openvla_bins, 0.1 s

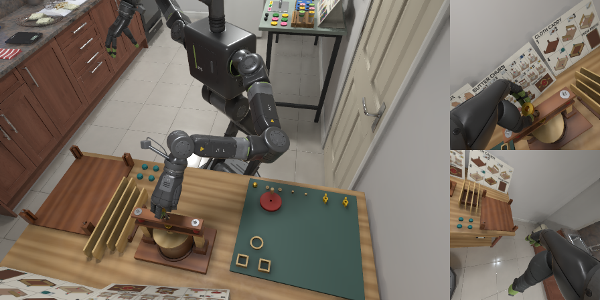R -447 -447 1240, 4 67 74, -74 52 -42, 96, tips 15 -12 123, 21 106 124, 4 106 125, -13 107 122, -28 104 102. L -193 177 866, -11 63 77, 31 -71 63, 24, tips 14 -26 124, 24 -65 126, 7 -66 126, -11 -43 56, -22 -42 51. Base. Camera 1042, -4 -67 -74

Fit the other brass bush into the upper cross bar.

128 128 128 128 128 128 255 128 128 128 128 128 128 128 128 128 128 128 128 128 128 128 128 129 129 127 128 128 25 128 128 128 128 128 128 128 128 128 128 128 128 128 128 128 128 128 128
